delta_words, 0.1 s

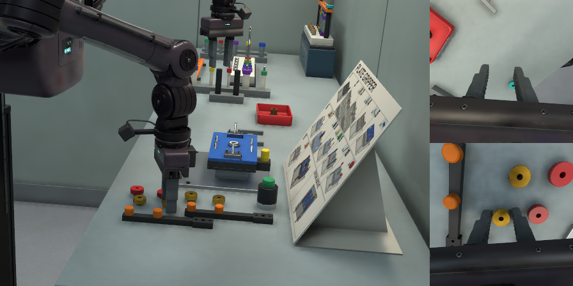R -57 512 1156, 0 100 0, -25 0 97, 32. L 35 343 1727, 0 100 0, -83 0 -56, 36. Base. Camera 525, 2 32 95, 100 -6 0

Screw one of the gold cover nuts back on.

R right 0 tipaway 0 close 32 L right 0 tipaway 0 B500500500
